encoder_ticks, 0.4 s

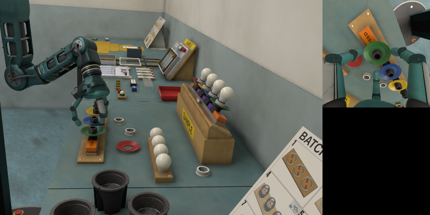R joints 10 -5 130 -25 -92 -147, 361 -98 892, 0 0 -100, -62 78 -1, 78, tips 0 -47 152, 41 24 152, -41 24 152. Torso joints 711. Base. Camera 598 -1069 1318, -2 94 -34, 100 5 7
2163,1992,3524,1761,1001,374,78,0,-47,152,41,24,152,-41,24,152,711,0,0,2048

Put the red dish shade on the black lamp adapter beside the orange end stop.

2144,2112,3389,1835,1056,280,78,0,-47,152,42,24,152,-42,24,152,711,0,0,2048
